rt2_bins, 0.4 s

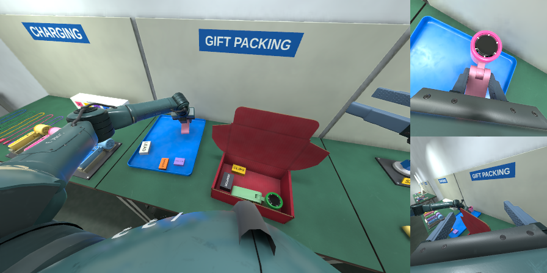R 426 -234 1212, 70 71 -8, 71 -70 -1, 110. L 666 280 874, 48 15 -86, 30 -95 1, 40. Base. Camera 108 21 1353, 69 18 -71, 26 -97 0

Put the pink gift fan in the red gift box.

0 128 128 128 128 128 128 0 80 110 164 128 128 93 168 128 128 128
